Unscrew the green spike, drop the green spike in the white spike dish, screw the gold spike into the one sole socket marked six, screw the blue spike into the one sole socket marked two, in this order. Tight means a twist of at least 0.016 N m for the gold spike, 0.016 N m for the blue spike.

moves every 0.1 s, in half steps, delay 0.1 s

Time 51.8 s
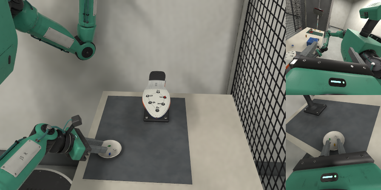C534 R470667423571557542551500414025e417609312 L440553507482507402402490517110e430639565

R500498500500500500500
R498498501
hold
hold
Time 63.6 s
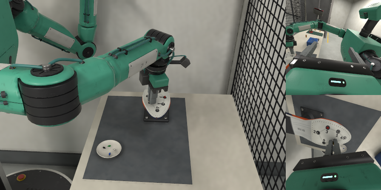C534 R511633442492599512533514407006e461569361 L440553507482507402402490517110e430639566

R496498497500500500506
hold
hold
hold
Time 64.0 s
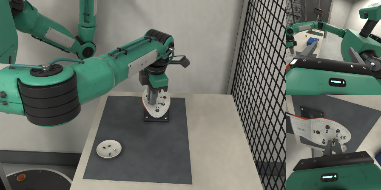C534 R511633442492599512533514407012e461569360 L440553507482507402402490517110e430639566

R497498499501500497500
R496498497502502495500
R494498497505504488500
R491498496507504483500
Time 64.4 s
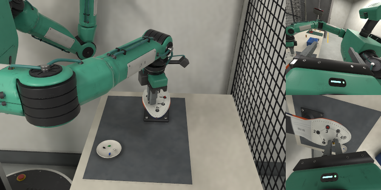C534 R510633442496599513532514406012e460569358 L440553507482507402402490517110e430639566

R491496496507504480500
R493498495507504483500
R495498496505504488500
hold
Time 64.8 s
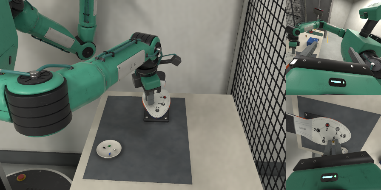C534 R509633441509598517531514406012e458568352 L440553507482507402402490517110e430639566

hold
hold
hold
R497500499
R500502500501500497500
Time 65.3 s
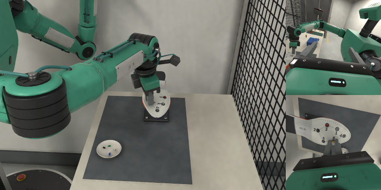C534 R509633441509598518531514406012e457568352 L440553507482507402402490517110e430639566

hold
hold
hold
R496498497500500500488
hold
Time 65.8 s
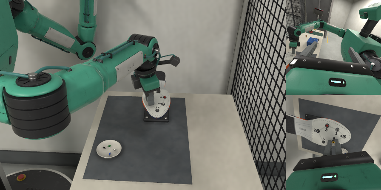C534 R509634442510598518531514406012e457569352 L440553507482507402402490517110e430639566

hold
hold
R499498498503524505500
R497498499507566512500e501498502
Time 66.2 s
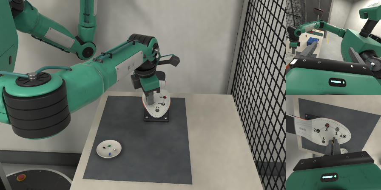C534 R509633442510598518525515404006e457569352 L440553507482507402402490517110e430639566

R497500499511594517500 Le501502497
R499500498512604518500e501496502
R499500498512606521500
R499500498511606519500e500490504
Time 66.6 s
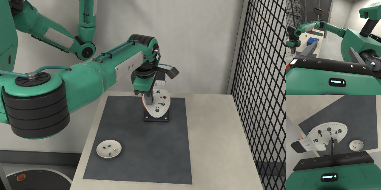C534 R509634442509598518453521414006e457568352 L440553507482507402402490517110e430639565

R499500498511608519500
R499500498511606519500
R499500498511608519500e501498502
R499500498512608518500
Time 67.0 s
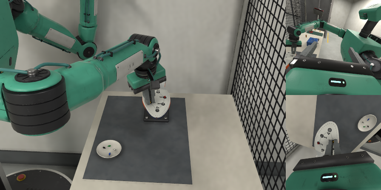C534 R509634442510598518404514475006e457567352 L440553507482507402402490517110e431639566

R499500498512608518500e501496502
R499500498512608518500
R499500498511608519500e500492504
R498500496512608521500
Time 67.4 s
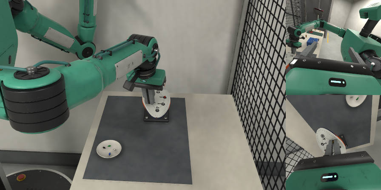C534 R509634442511598518414500552006e457565352 L440553507482507402402490517110e430640566

R498500496512606518500
R498500496512608518500e501494502
R498500496511608519500
R499500498512606521500e502490508
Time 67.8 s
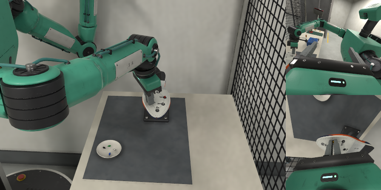C534 R509634442511598518476485596006e457564353 L440553507482507402402490517110e430639566

R499500498511606519500
R498500496512608518500
R498500496512608518500
R498500496512608518500e501496502
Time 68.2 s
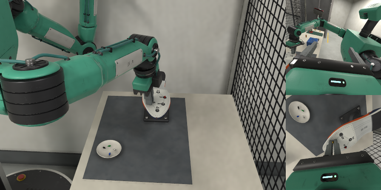C534 R509634442511598518553479582006e457563353 L440553507482507402402490517110e431639566

R498500496511606519500
R497500499511606519500e502490508
R497500499512608521500
R496500497513608520500e501490506
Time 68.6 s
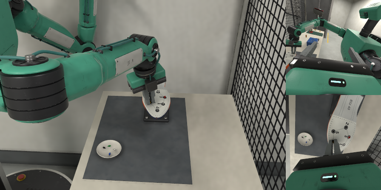C534 R509634442510598518597487518006e457561354 L440553507482507402402490517110e430639565

R498500496510584515500
R498500496504542507500
hold
hold
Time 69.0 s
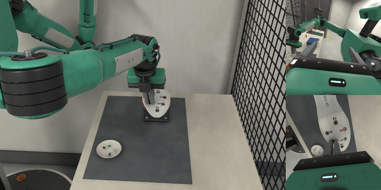C534 R509634442510598518598493480006e457559354 L440553507482507402402490517110e430639566

R499500498500500500500
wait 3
R498500496500500500514
R498500496500500500505
hold
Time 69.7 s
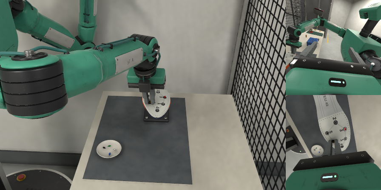C534 R509634441510598518598494480011e457560354 L440553507482507402402490517110e430639566

R497498499
R497498499497476495500
R497498499493438488500
R497498499490408482500e503512501
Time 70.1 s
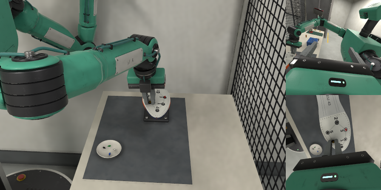C534 R509634441510598518599489501011e457560353 L440553507482507402402490517110e430639566

R497498499490400482500
R497498499489398481500e502506504
R499498498489396481500
R499498498488398482500
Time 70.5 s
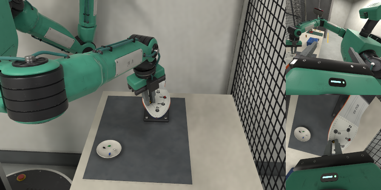C534 R509634442511598518570480568011e457562353 L440553507482507402402490517110e431639566

R499498498488398482500e502512499
R497498499489396481500
R496498497489396481500e500506500
R496498497489398481500
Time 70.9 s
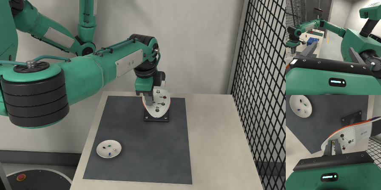C534 R509634441511598518501482598011e457564352 L440553507482507402402490517110e430639565

R497496499489400481500
R497498499488400482500e502506504
R497498499488398482500
R497498499489398481500e502504504
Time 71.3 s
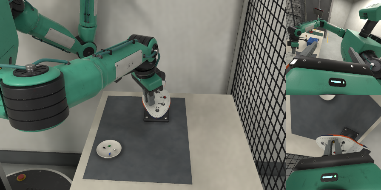C534 R509634442511598518432494573011e457565352 L440553507482507402402490517110e431639566

R499498498489396481500
R499498498489396481500
R497498499488398482500e502506504
R496498497488398482500
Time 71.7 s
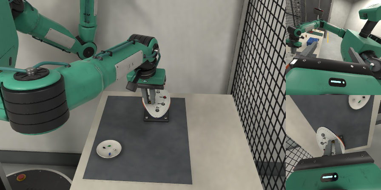C534 R509634442510598518401509507011e457566352 L440553507482507402402490517110e431639566

R497498499489396481500
R499500498489398481500e503508501
R498498496489398481500 Le494500497
R497496499489398481500e501504502
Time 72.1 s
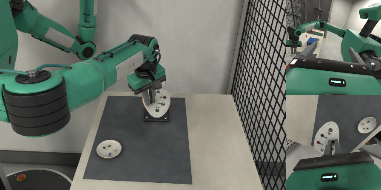C534 R510633441510598518426520436011e457567352 L440553507482507402402490517110e430639565

R496502497489398481500
R499496498491420484500
R496500497496460493500e502502504
R497496499499490498500
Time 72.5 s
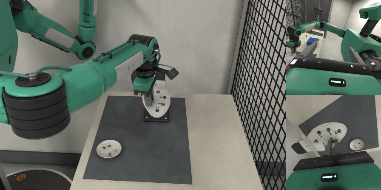C534 R509634441510598518472520406011e457568352 L440553507482507402402490517110e430639566

hold
hold
R497500499500500500489
hold
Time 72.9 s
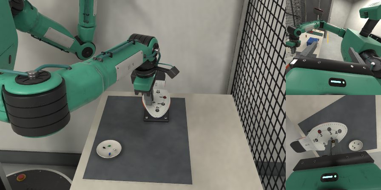C534 R509633442510598518472520406007e457568352 L440553507482507402402490517110e430639565

hold
hold
R498498496501508502500
R498498496505544509500
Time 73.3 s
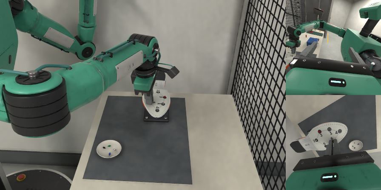C534 R509633442510598518471520407005e457568352 L440553507482507402402490517110e430639565

R498500496509580513500e500500500
R498500496511600517500
R498500496511602519500e500494504
R499500498511604519500 Le504502500
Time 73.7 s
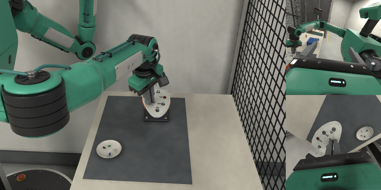C534 R509633442510598519417519447005e457567352 L440553507482507402402490517110e430639566

R499500498511602519500
R498500496511604519500
R498500496511604519500
R498500496511604519500
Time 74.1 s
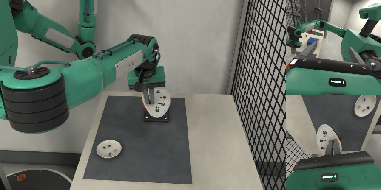C534 R509633442510598518402507520005e457566352 L440553507482507402402490517110e430639566

R498500496511604519500e502498504
R498500496512604518500
R496500497512604518500e499490503
R498500496511602519500
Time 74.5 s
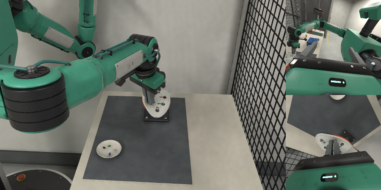C534 R509633442511598519443491581005e457565352 L440553507482507402402490517110e430639566

R496500497511604519500
R496500497511602519500e503496505
R496500497511604519500
R496500497511604519500e502490508
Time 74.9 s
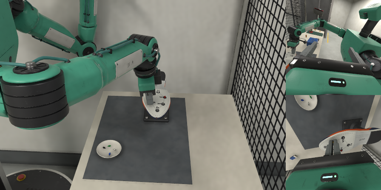C534 R509633442510598518516480597005e457563353 L440553507482507402402490517110e430639566

R496500497511604519500
R496500497512606518500
R496500497512604518500e502498504
R496500497511604519500
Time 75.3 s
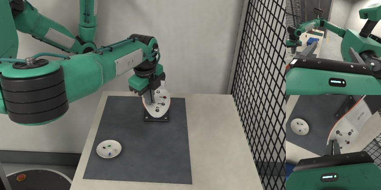C534 R509634442511598518581481556005e457562353 L440553507482507402402490517110e430639566

R496500497511604519500e502490508
R496500497511604519500
R496500497510596518500
R496500497507562512500
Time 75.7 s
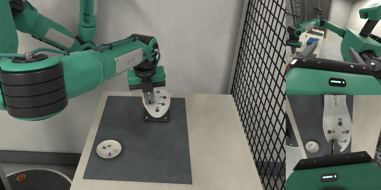C534 R509634442510598517599492485005e457560354 L440553507482507402402490517110e430639566

hold
hold
R498500496500500500500
hold
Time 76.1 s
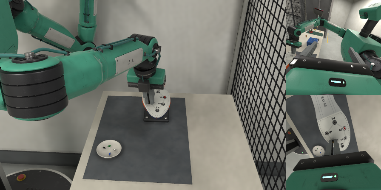C534 R509634442510598518597495475005e457560353 L440553507482507402402490517110e430639566

hold
R496500497500500500515
R496500497500500500507
R499498498
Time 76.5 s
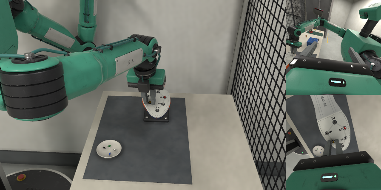C534 R509634441510598518597495474012e457560353 L440553507482507402402490517110e430639566

Re501492506
R497496499497474495497
R497496499492432486500
R499498498489400481504
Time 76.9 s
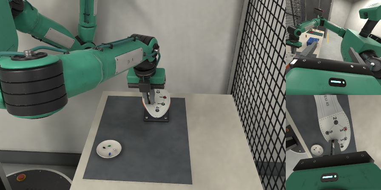C534 R509634442510598518599490497008e457560353 L440553507482507402402490517110e430639566

R499498498488390479500e503512501
R498500496487388480500
R497498499487388480500
R497498499488388479500e503514501
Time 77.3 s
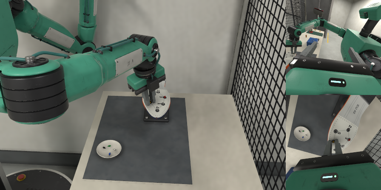C534 R509634441511598517568480570012e457563353 L440553507482507402402490517110e430639566

R497498499489388481500
R496498497487390480500e501506502
R497500499487388480500
R500496500488388479500e501506502
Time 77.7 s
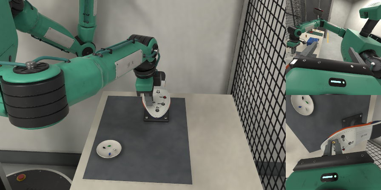C534 R509634441511598518492483598012e457564353 L440553507482507402402490517110e430639566

R499498498489390481500
R496498497488388479500
R497500499488388479500e501506502
R497498499488388479500
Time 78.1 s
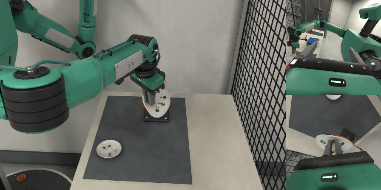C534 R509634441510598519421497561012e457565352 L440553507482507402402490517110e430639566

R497498499487390480500
R496498497487390480500e502506504
R497498499488388479500
R499498498488388479500
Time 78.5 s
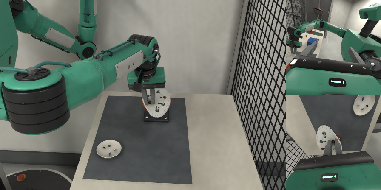C534 R509633442510598518402513484012e457567352 L440553507482507402402490517110e430639566

R498500496488388479500e501504502
R499498498488388479500
R497496499488388479500
R497498499488390479500e502506504
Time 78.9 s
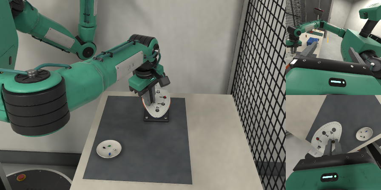C534 R509634442510598518448521417012e457568352 L440553507482507402402490517110e430639566

R496498497488390479500
R497498499488388479500
R499498498488388479500e502504504
R499498498488390479500
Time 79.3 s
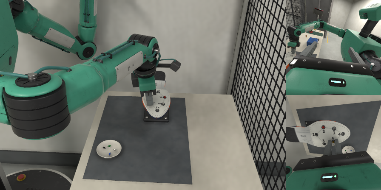C534 R509634442510598518528515405012e457568352 L440553507482507402402490517110e431639566

R496498497488390479500
R496500497491414484500e502502504
R499498498495456491500
R499496498
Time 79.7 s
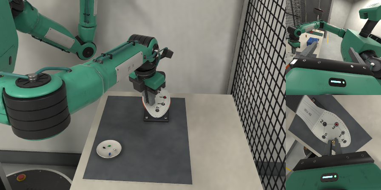C534 R509634441510598518577504437012e457568352 L440553507482507402402490517110e430639566

hold
hold
R497498499500500500489
hold
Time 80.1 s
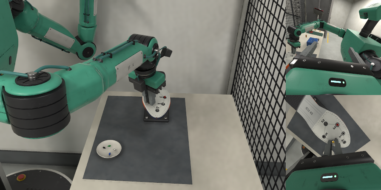C534 R509633441510598518578504437006e457568352 L440553507482507402402490517110e430639566

hold
hold
R499500498501508502500
R499500498505546509500
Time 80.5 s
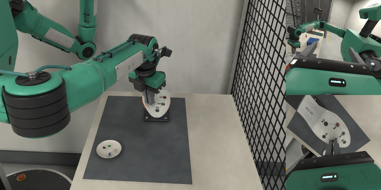C534 R509633441510598518576504435005e457568352 L440553507482507402402490517110e430639566

R499500498509586516500
R499500498512606518500e501502502
R499500498512612518500
R499500498512612521500e501500502
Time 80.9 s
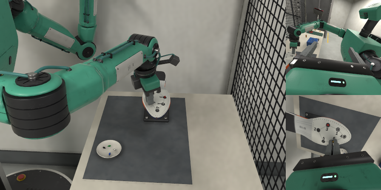C534 R509633442510598518514517402005e457568352 L440553507482507402402490517110e430639566

R499500498512610521500
R499500498511612519500e499496503
R499500498512610518500 Le505502502
R499500498512612521500
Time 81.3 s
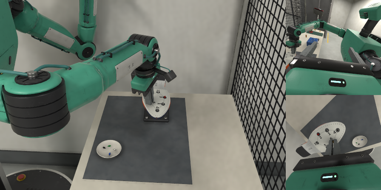C534 R509633442510598518437521425005e457567352 L440554507482507402402490517110e431640566

R498500496512612521500
R498500496512610518500
R498500496513612520500e501498502
R498500496512612521500
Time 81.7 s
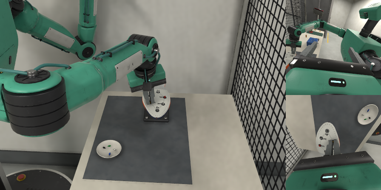C534 R509634442510598519401511497005e457567352 L440553507482507402402490517110e430639566

R498500496512612521500e501490506
R498500496512610521500
R498500496512610521500
R496500497512610521500e502496504
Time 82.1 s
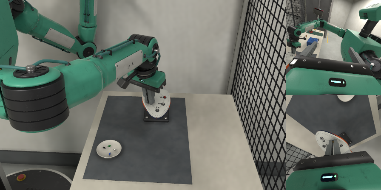C534 R510634442510598518429494570005e457566352 L440553507482507402402490517110e431639566

R496500497513612520500
R496500497511610519500
R496500497512610521500e501492506
R496500497512612521500
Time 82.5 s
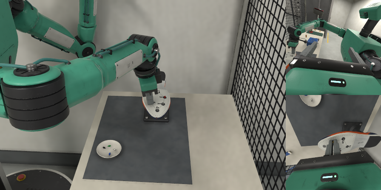C534 R510634442511598518504481598005e457564353 L440553507482507402402490517110e430639566

R496500497512612521500
R496500497512612521500e501498502
R496500497513610520500
R496500497512612518500e500490504
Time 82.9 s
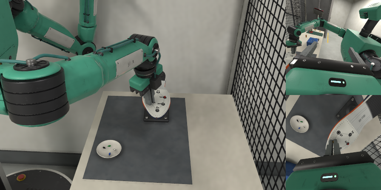C534 R509634442510598518577481561005e457563353 L440553507482507402402490517110e430639565

R496500497511610519500
R496500497512610521500e502492508
R496500497511604519500
R497500499507566512500
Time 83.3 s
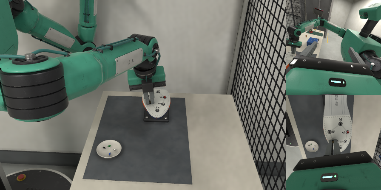C534 R509634442510598518599492486005e457560354 L440553507482507402402490517110e430639566

hold
hold
hold
R499500498500500500514
